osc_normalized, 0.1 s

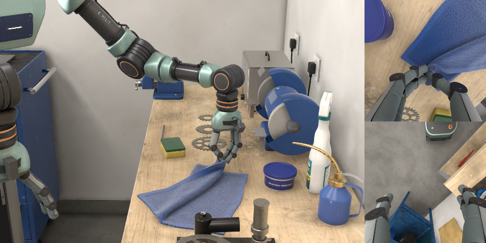R 656 -237 243, 0 0 -100, 0 100 0, 126, tips 0 -75 146, 12 74 147, -12 74 147. L 491 484 70, -1 -1 -100, -33 -94 1, 0, tips 0 10 145, 12 -3 146, -12 -4 146. Camera 1372 -525 710, -67 64 -37, 69 72 0

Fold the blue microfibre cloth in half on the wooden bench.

[0.000, 0.000, 0.000, 0.000, 0.000, 0.000, -1.00, 0.000, 0.000, 0.000, 0.000, 0.000, 0.000, 0.000, 0.000, 0.000, 0.037, 0.024, -0.052, -0.005, -0.004, 0.035, 1.00, 0.000, 0.000, 0.000, 0.000, 0.000, 0.000, 0.000, 0.000, 0.000]
